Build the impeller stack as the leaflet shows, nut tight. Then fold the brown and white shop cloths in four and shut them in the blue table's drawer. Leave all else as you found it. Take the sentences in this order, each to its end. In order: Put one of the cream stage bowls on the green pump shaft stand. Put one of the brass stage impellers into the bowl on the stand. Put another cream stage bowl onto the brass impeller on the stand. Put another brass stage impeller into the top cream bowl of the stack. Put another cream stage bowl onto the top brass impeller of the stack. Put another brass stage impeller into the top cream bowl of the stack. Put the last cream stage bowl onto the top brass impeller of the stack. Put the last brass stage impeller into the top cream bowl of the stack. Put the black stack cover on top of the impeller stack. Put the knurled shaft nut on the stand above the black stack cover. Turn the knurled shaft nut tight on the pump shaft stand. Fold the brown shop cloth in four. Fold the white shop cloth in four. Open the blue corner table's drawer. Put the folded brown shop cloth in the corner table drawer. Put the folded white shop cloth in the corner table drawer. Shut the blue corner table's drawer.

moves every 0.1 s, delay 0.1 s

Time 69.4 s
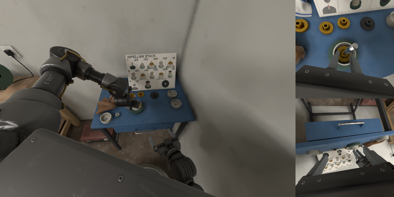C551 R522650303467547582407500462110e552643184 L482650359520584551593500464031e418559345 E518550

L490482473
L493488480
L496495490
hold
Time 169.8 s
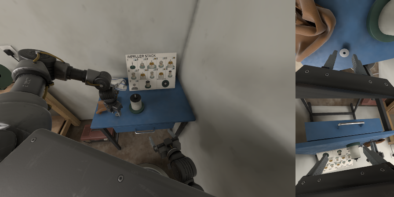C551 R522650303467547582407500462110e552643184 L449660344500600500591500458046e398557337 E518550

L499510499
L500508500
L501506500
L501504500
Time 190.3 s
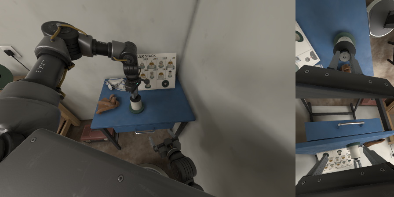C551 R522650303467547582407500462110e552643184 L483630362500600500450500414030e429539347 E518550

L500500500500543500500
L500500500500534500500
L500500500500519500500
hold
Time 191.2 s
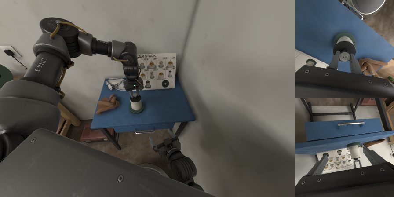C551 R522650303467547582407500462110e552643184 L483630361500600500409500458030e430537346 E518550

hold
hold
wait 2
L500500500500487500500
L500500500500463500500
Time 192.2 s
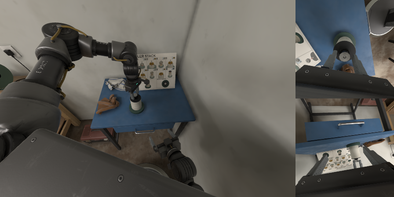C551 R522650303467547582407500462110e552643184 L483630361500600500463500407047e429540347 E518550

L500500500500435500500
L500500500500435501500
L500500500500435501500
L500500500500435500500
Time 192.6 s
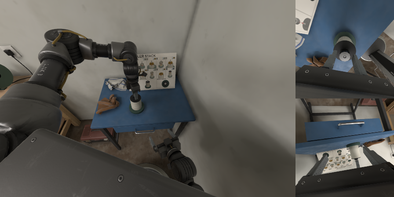C551 R522650303467547582407500462110e552643184 L483630361499600499550500413047e428544347 E518550

L500500500500434500500
L500500500500435500500
L500500500500435500500
L500500500500435501500
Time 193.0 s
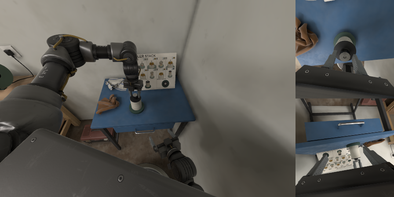C551 R522650303467547582407500462110e552643184 L483630361500600499599500485047e427548347 E518550

L501500499500449501500
L501500499500473500500
hold
hold
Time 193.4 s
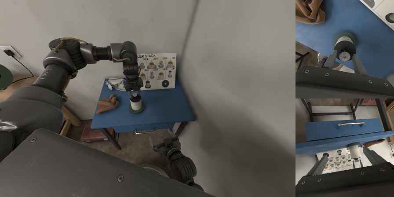C551 R522650303467547582407500462110e552643184 L483630361500600499591500542047e427551347 E518550

L500500500
hold
hold
L500500500500500500496
hold
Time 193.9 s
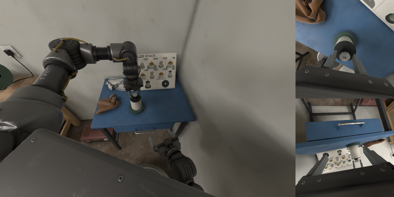C551 R522650303467547582407500462110e552643184 L483631361501600499591500542045e426551347 E518550

L500500500500500500496
L500500500500500500496
L500500500500500500496
L500499500500500500496
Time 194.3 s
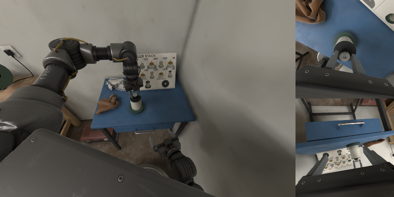C551 R522650303467547582407500462110e552643184 L483631361501600499591500542037e426551347 E518550

L500499500500500500496
L500500500500500500496
L500500500500500500496
L500500500500500500496
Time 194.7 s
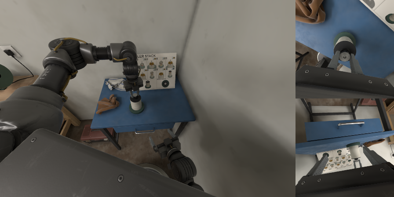C551 R522650303467547582407500462110e552643184 L483630362501600499591500542031e426551347 E518550

hold
L500500500500500500496
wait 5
L500500500500509500500
L500500500500525500500
L501500500500538500500
L501500500500542500500
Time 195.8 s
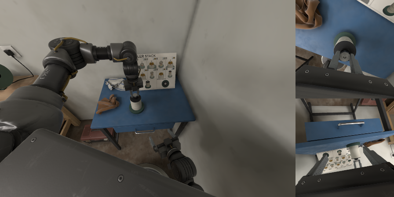C551 R522650303467547582407500462110e552643184 L483630362500600499598500521030e427551347 E518550

L501500500500543500500
L500500500500543500500
L500500500500544500500
L500500500500543500500
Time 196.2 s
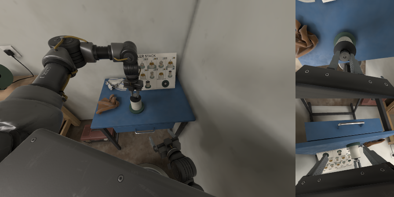C551 R522650303467547582407500462110e552643184 L483630362500600499593500463030e427549347 E518550

L500500500500543500500
L500500500500543500500
L500500500500544500500
L500500500500543500500
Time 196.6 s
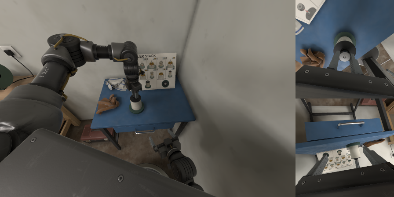C551 R522650303467547582407500462110e552643184 L483630362499600499556500417030e428548347 E518550

L500500500500543499500
L500500500500543499500
L500500500500543500500
L500500500500543500500
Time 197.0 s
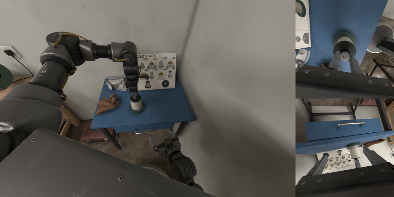C551 R522650303467547582407500462110e552643184 L483631362500600500500500400030e428546347 E518550

L500500500500543500500
L500500500500544500500
L500500500500544500500
L500500500500543500500
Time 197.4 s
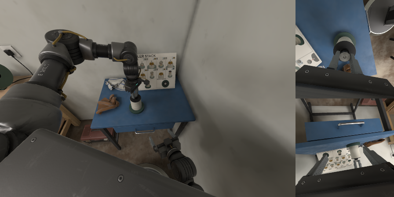C551 R522650303467547582407500462110e552643184 L483631361500600500443500418030e428544347 E518550

L500500500500543500500
L500500500500534500500
L500500500500519500500
hold
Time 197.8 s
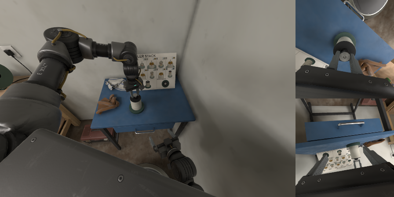C551 R522650303467547582407500462110e552643184 L483631361500600500410500457030e428543347 E518550

hold
hold
L500500500500500500517
hold
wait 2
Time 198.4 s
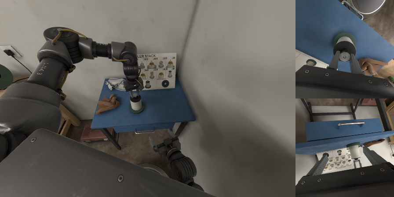C551 R522650303467547582407500462110e552643184 L483631361500600500409500459034e428543347 E518550

hold
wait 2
L500500500500487500500
L500500500500463500500
L500500500500443500500
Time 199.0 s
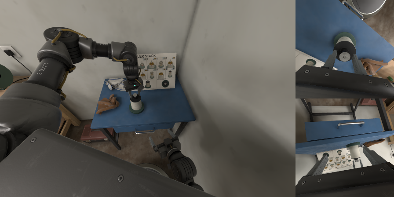C551 R522650303467547582407500462110e552643184 L483631361500600500411500454047e428543347 E518550

L500499500500436500500
L500500500500435500500
L500500500500435501500
L500500499500435501500
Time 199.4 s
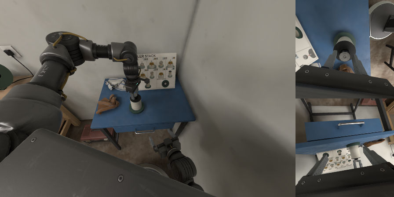C551 R522650303467547582407500462110e552643184 L483631361500600500474500404047e427546347 E518550

L500500499500435500500
L500500500500435500500
L500500500500436500500
L500500500500435501500
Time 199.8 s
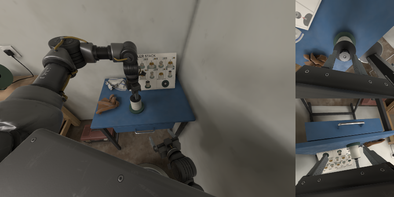C551 R522650303467547582407500462110e552643184 L483631361500600499559499419047e427550347 E518550

L500500500500435501500
L501500500500435500500
L501500500500435500500
L500500500500448500500
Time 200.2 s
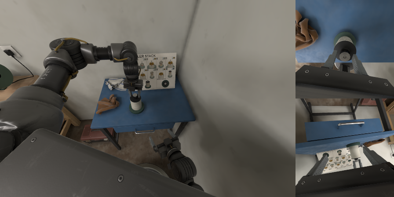C551 R522650303467547582407500462110e552643184 L483631361500600499600500495047e427551347 E518550

L500500499500472500500
L500500499
hold
hold
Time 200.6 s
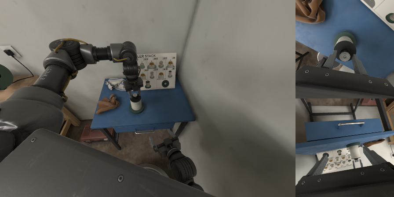C551 R522650303467547582407500462110e552643184 L483631361501600499591500542047e426552347 E518550

hold
L500500500500500501496
hold
L500499500500500500500
L500499500500500500496
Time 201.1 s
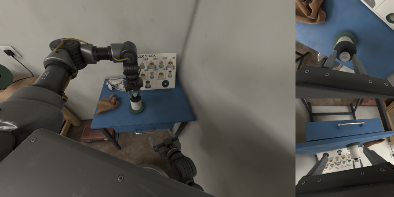C551 R522650303467547582407500462110e552643184 L483631361500600499591501541044e427551347 E518550

hold
L500500500500500500496
hold
L500500500500500500496
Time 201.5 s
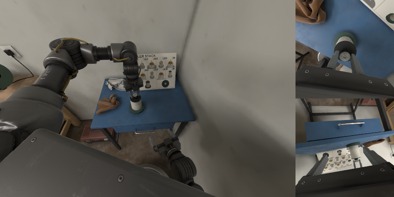C551 R522650303467547582407500462110e552643184 L483631361500600499591500542036e427551347 E518550

hold
L500500500500500500496
hold
hold
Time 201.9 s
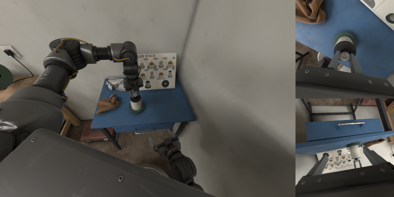C551 R522650303467547582407500462110e552643184 L483631361500600499591500542031e427551347 E518550

hold
L500500500500500500496
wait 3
L500500500500509500500
L500500500500525500500
L500500500500538500500
L500500500500542500500
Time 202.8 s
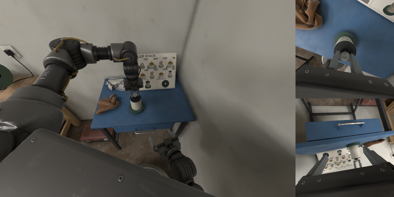C551 R522650303467547582407500462110e552643184 L483631361500600499598500521030e427551347 E518550

L500500500500543499500
L500500500500543499500
L500500500500543500500
L500500500500543500500
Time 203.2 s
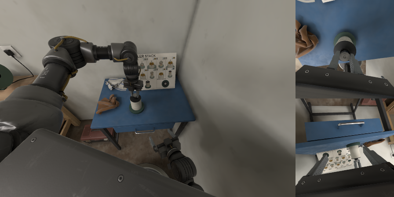C551 R522650303467547582407500462110e552643184 L483631361500600499593500462030e427549347 E518550

L500500500500543500500
L500500500500543500500
L500500500500543500500
L500500500500543500500
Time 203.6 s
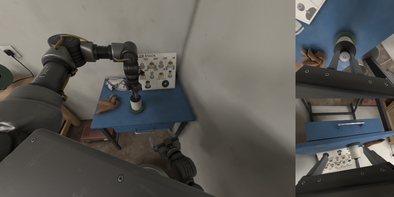C551 R522650303467547582407500462110e552643184 L483631361499600500556500417030e428548347 E518550

L500500500500544500500
L500500500500543500500
L500500500499543500500
L500500500499543500500
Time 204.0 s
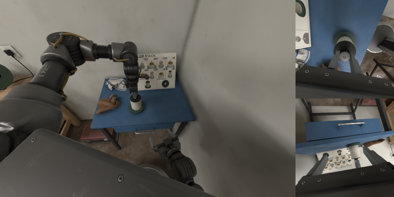C551 R522650303467547582407500462110e552643184 L483631362499600500499500400030e428546347 E518550

L500500500500543500500
L500500500500543500500
L500500500499544500500
L500500500499543500500
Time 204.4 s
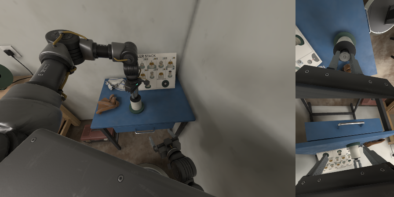C551 R522650303467547582407500462110e552643184 L483631362499600500443500418030e428545347 E518550

L500500500500543500500
L500500500500534500500
L500500500500518500500
hold
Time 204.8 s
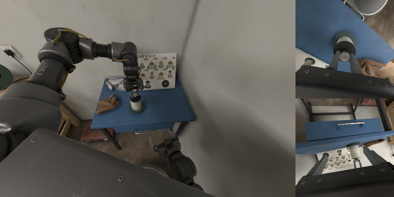C551 R522650303467547582407500462110e552643184 L483631362499600501410500457030e428543347 E518550

hold
L500500500500500500517
hold
hold
hold
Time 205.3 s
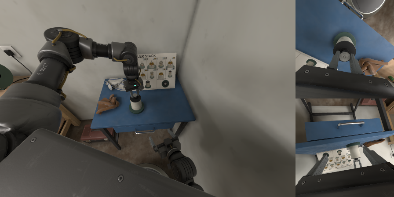C551 R522650303467547582407500462110e552643184 L483631362499600501409500459037e428543347 E518550

hold
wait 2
L500500500500487500500
L500500500500463500500
L500500500500443500500
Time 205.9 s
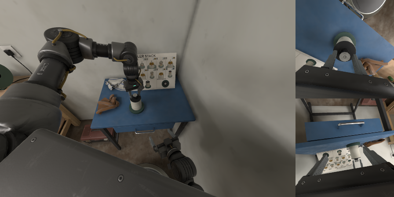C551 R522650303467547582407500462110e552643184 L483631362499600501411500454047e428543347 E518550

L500500500500436500500
L500500499500435500500
L500500499500435500500
L500500500500436501500
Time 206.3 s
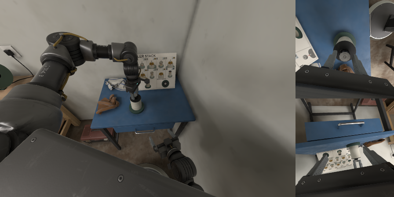C551 R522650303467547582407500462110e552643184 L483631361499600500474500403047e428547347 E518550

L501500500500436501500
L501499500500435500500
L500500499500434500500
L500500500500435500500
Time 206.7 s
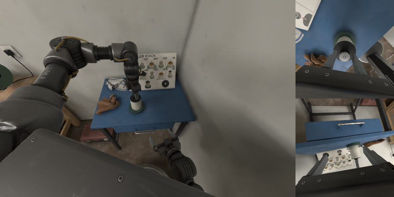C551 R522650303467547582407500462110e552643184 L483631361499600499558500419047e427550347 E518550

L500500500500435501500
L500500500500435501500
L500500500500435500500
L500500500500449500500
